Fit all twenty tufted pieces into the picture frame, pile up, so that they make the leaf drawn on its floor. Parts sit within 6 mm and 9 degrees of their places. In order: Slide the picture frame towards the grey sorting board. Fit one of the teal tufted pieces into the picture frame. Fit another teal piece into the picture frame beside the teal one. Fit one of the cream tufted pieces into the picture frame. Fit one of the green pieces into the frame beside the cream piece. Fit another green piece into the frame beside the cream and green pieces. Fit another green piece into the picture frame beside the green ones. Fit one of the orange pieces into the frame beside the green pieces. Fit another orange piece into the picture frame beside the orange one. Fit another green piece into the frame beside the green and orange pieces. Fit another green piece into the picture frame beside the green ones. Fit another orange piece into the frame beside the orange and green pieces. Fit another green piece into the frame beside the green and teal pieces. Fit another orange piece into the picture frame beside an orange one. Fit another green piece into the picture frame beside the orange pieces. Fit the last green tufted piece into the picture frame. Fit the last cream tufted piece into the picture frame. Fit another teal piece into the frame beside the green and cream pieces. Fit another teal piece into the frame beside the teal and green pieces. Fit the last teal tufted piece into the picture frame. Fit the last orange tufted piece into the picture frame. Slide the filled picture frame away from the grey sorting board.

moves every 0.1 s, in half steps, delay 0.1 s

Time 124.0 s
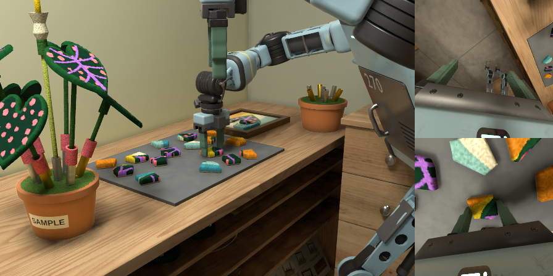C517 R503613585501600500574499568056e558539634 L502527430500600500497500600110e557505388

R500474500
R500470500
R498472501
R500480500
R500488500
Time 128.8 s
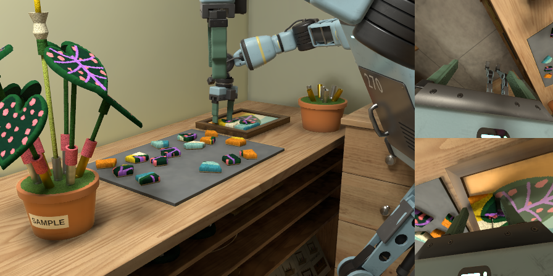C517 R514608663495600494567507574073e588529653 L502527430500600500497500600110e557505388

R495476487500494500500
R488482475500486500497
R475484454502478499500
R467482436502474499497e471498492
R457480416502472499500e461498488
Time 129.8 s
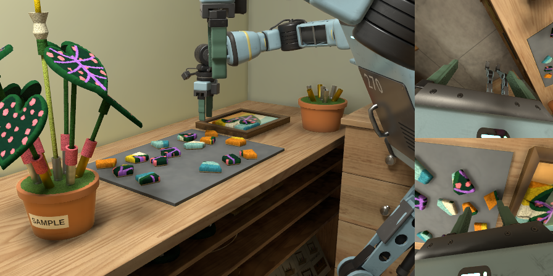C517 R497598630498600496533505594058e574529647 L502527430500600500497500600110e557505388

R445496395502472499500
R446498394502470499500e426504446
R446502394502470499500e428502439
R446506394503472501500
R446512394501472502500
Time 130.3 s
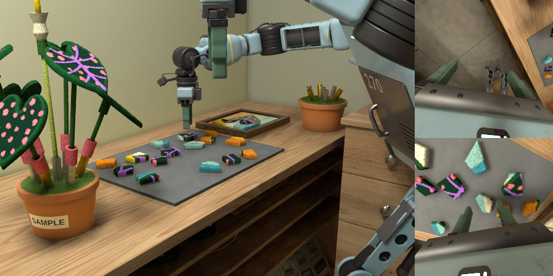C517 R482597601500600497507503600055e555531633 L502527430500600500497500600110e557505388

R447516396503470501500
R448516398503470501500
R449518402503470501500
R456518418503472501500
R467518436501474502500
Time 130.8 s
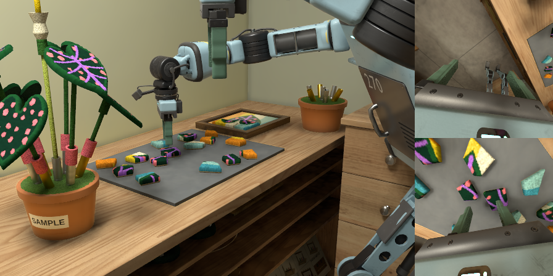C517 R468601574500600499479501598055e538535611 L502527430500600500497500600110e557505388

R478514457501480502500
R488510475501486502500
R494504490500492500500
hold
hold
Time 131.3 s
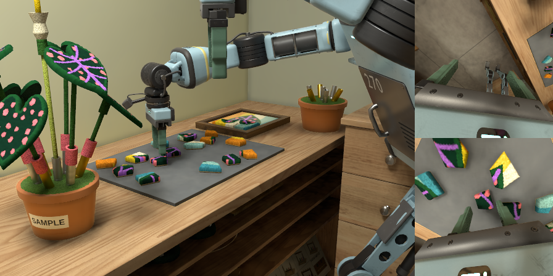C517 R464604566500600500466500594055e533536598 L502527430500600500497500600110e557505388

hold
R498516501
R496530502501502502500
R498538501
R498534501
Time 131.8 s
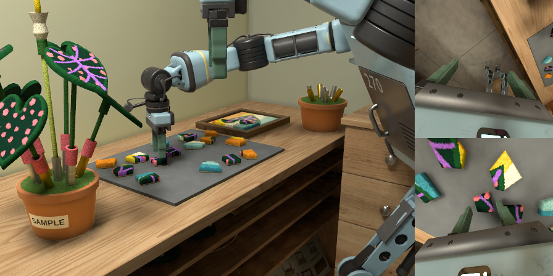C517 R464607566500600500466500594055e533538597 L502527430500600500497500600110e557505388

R502526499
R500514500
R501508502
hold
hold
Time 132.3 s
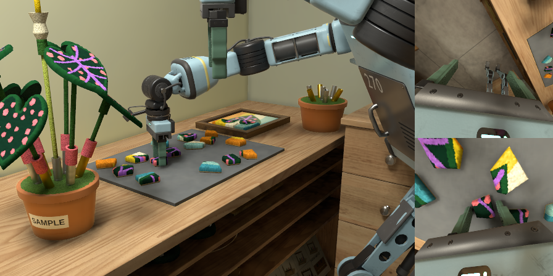C517 R464613566499600500466500594055e533541595 L502527430500600500497500600110e557505388

R500500500500500500497
hold
R500500500500500500497
hold
R500500500500500500497
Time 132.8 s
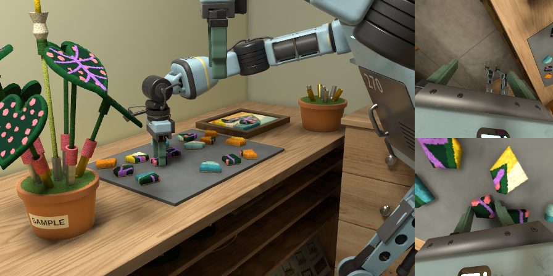C517 R464613566499600500466499594049e533541595 L502527430500600500497500600110e557505388

hold
R500500500500500500497
hold
R500500500500500500497
hold
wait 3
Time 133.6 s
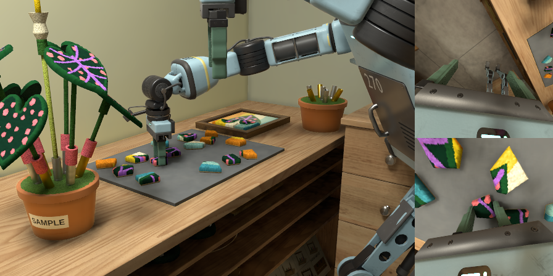C517 R464613566499600500466499594042e533541595 L502527430500600500497500600110e557505388

hold
R500498500
R500490500
R500482500
R500474500
R499470498
R499470498
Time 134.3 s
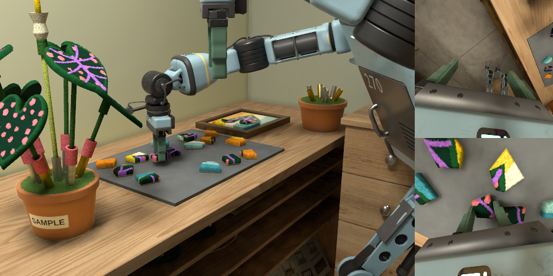C517 R464609566499600500466499594042e533539597 L502527430500600500497500600110e557505388

R500478500
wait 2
R500500500
hold
R501498502
R507494512499506498500
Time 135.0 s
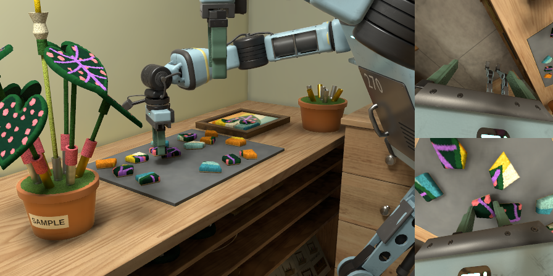C517 R464605566499600500466499594042e533537598 L502527430500600500497500600110e557505388

R513488527499514498500
R525484546500520500500
R534482564500524500500
R545482583500526500500
R552480596500526500500
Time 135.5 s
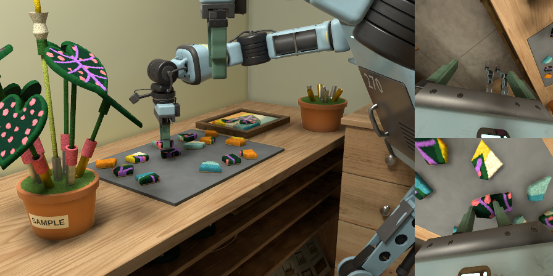C517 R469602576500600500479500598042e537536609 L502527430500600500497500600110e557505388

R557482602499526498500e561480592
R559484603499528498500
R559488603500528500500
R557490602500526500500
R555494605499526498500
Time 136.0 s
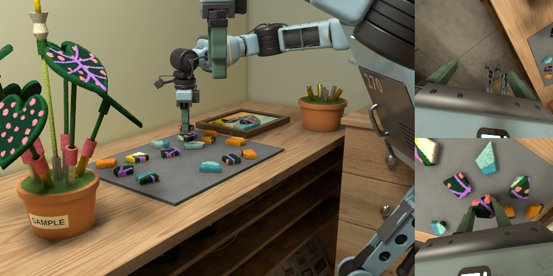C517 R484598602500600500505500600041e554531633 L502527430500600500497500600110e557505388

R557496604499526498500
R557500604500526500500
R557500604500526500500
R557504604499528498500
R557508602500528500500
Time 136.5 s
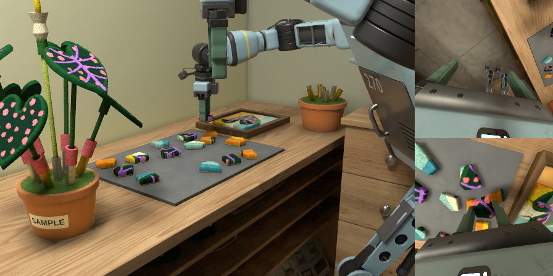C517 R499597630500600500529500596042e573529647 L502527430500600500497500600110e557505388

R557512604502526499500
R557512602502526499500
R554516601500526500500
R552518597500526500500
R546518581500526500500
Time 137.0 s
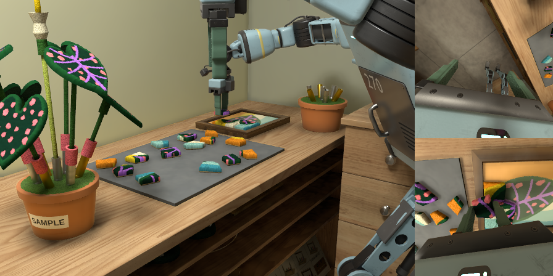C517 R513599655500600500550500587042e589527653 L502527430500600500497500600110e557505388

R536516563500524500500
R522512543500518500500
R513510527500514500500
hold
R502502504
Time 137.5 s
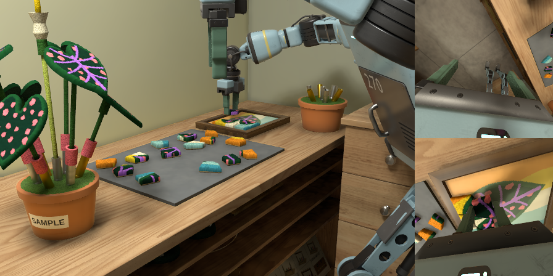C517 R523603673500600500567500574042e594526654 L502527430500600500497500600110e557505388

hold
hold
R501508497501500497500
R503516497
R503520497
R502518499498500501500
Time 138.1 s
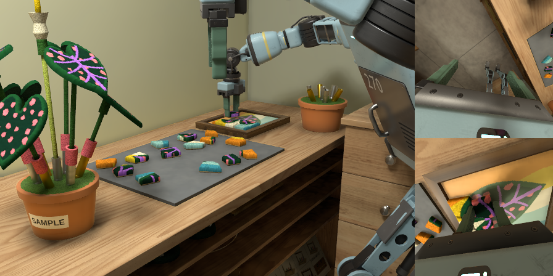C517 R524606673501600500568499573042e594526654 L502527430500600500497500600110e557505388

R502514499489500509500
R503508501480500519500
R503504503477500522500
R501502502478500520500
R498502496486500512500
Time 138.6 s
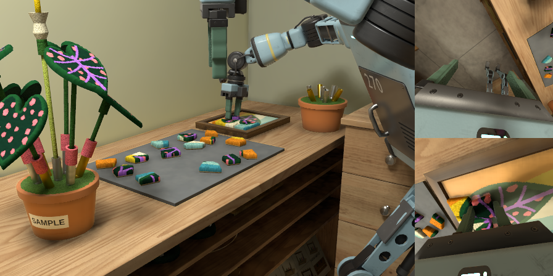C517 R524609673488598486567518572042e597526655 L502527430500600500497500600110e557505388

R497500493494500507500
R499500492497500503500
R500500496498500501517
R499500498
hold
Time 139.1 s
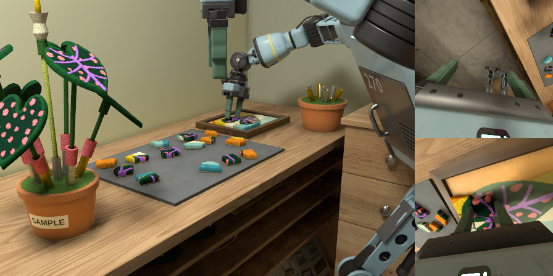C517 R524609672484597481566525571054e598526655 L502527430500600500497500600110e557505388

hold
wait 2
R500494500
R500484500
R500474500
R499470498
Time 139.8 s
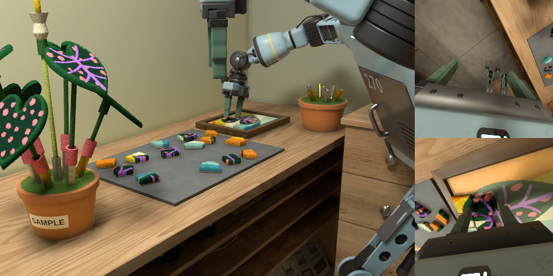C517 R524608672484597481566525571059e599525655 L502527430500600500497500600110e557505388

R495476487502498499500
R489484472505496496500
R480488452507494495500
R472488431508494493500
R464488411508494493500
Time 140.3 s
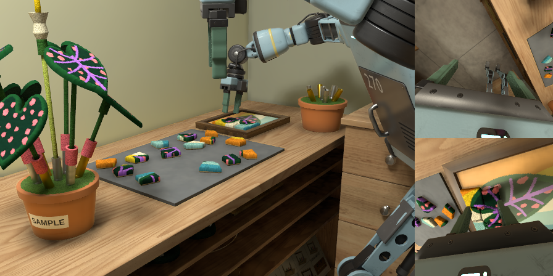C517 R521602666486598484565521573059e599524655 L502527430500600500497500600110e557505388

R458488396508494493500
R456494391509494494500e446510489
R453502390510492494500e435510483
R454506391510492494500
R458514396508494493500
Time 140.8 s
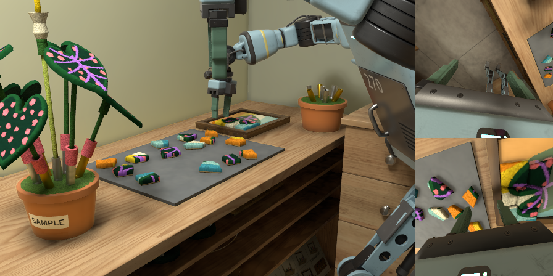C517 R510600639493599492561511578059e588527653 L502527430500600500497500600110e557505388

R465516413508494493500
R473516433509494494500
R482512456506496498500
R489510474504496498500
R495506489
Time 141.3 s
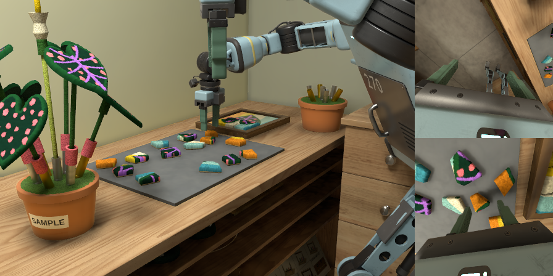C517 R501603618499600499557501582059e572531646 L502527430500600500497500600110e557505388

hold
hold
R504514498499502498500
R506530498500502496500
R505538496
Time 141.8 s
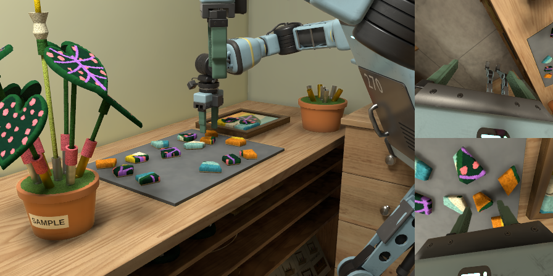C517 R501604617500600500556500583059e570532645 L502527430500600500497500600110e557505388

R501536497
R500528500
R501516502
R498508501
hold
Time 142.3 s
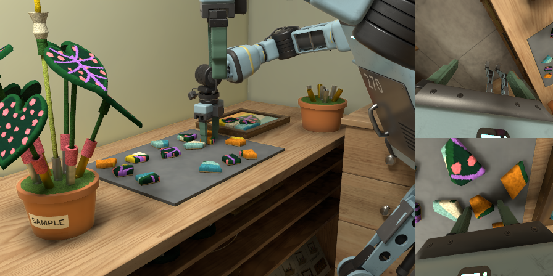C517 R502613617502600500557499582059e569535644 L502527430500600500497500600110e557505388

hold
R502498499500500500487
hold
R500500500
hold
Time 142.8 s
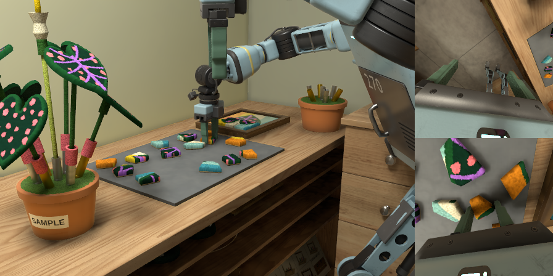C517 R502613616501600500557499582047e569535644 L502527430500600500497500600110e557505388

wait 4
R500498500
R500490500
R500482500
R500474500
R500470500
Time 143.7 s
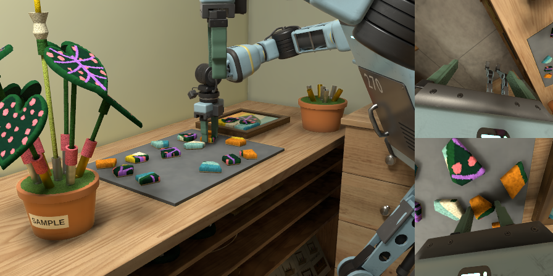C517 R502612617501600500557499582048e569535644 L502527430500600500497500600110e557505388

R498472501
R498478501e501488502
Re501490502
hold
hold
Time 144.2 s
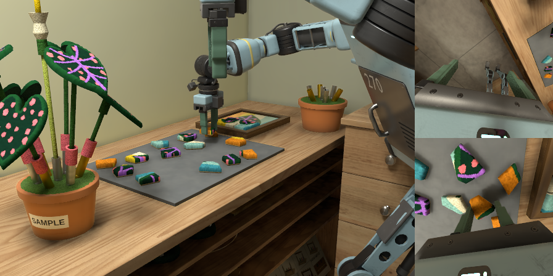C517 R501605617501600500557499582048e570532645 L502527430500600500497500600110e557505388

R500498500
R501498502
R503496512500504500500
R506490526500506500500
R511486547500510500500
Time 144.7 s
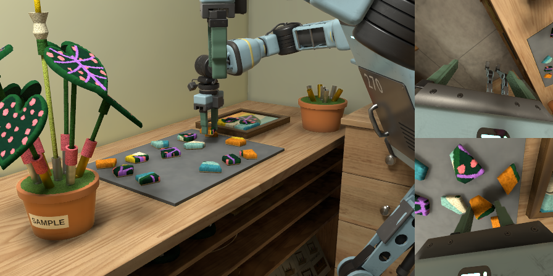C517 R502605617501600500558499582048e570532645 L502527430500600500497500600110e557505388

R514484566500512500500
R517484584500514500500
R521484599501514502500
R524488607501514502500
R524492607500512500500
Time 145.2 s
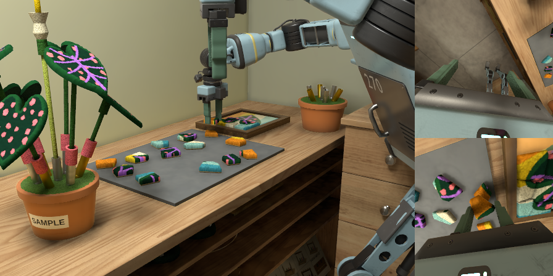C517 R506601636501600500567499575048e579529649 L502527430500600500497500600110e557505388

R521498606500512500500
R521502606500514500500
R522508603501514502500
R523512599501514502500
R519512583500512500500
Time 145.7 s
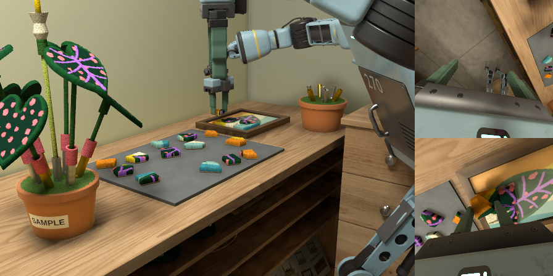C517 R512601665500600500575500566048e586528652 L502527430500600500497500600110e557505388

R514512566502512499500
R507510543502510499500
R504508526501508502500e493496499
R503504512
hold
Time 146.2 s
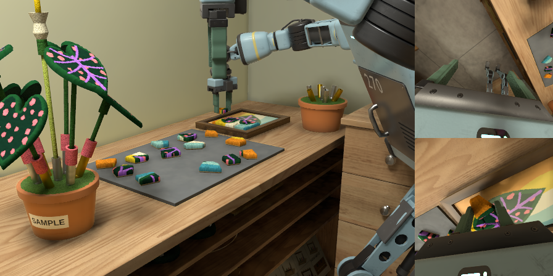C517 R515603680500600500581500558048e584529651 L502527430500600500497500600110e557505388

hold
hold
R496506502510500504500
R495514504521500509500
R499524498522500513500
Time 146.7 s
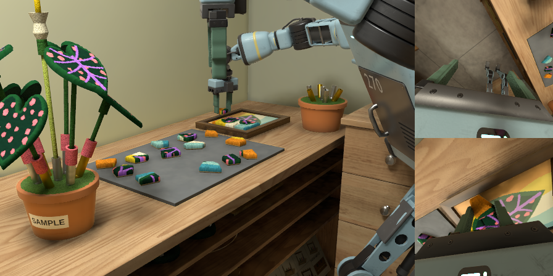C517 R515604681497600505582499558048e585528652 L502527430500600500497500600110e557505388

R506530493519500514500
R508522488511498511500
R509510490503500503500
R505504496491500493500
R500508500481500486500
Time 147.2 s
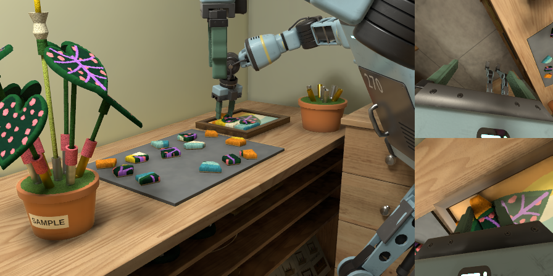C517 R517609679491598516582499558048e592527654 L502527430500600500497500600110e557505388

R496508502480500487500
R497508499482500488500
R497504499487500490500
R496502500493500494518
hold
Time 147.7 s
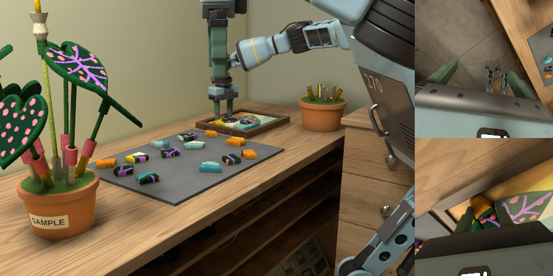C517 R516611679501600500582499558048e583531651 L502527430500600500497500600110e557505388

hold
hold
hold
hold
R500492500
R500484500
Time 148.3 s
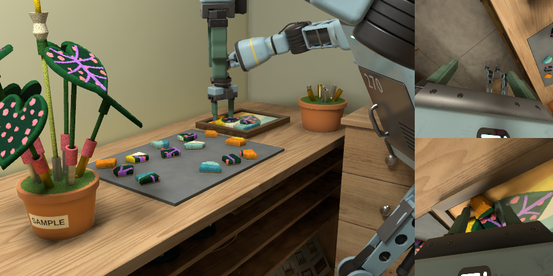C517 R516611679502600500582499558066e582531650 L502527430500600500497500600110e557505388

R500474500
R499472498500498500486
R495476487500490500500
R491484473500480500500
R485486452500470500500
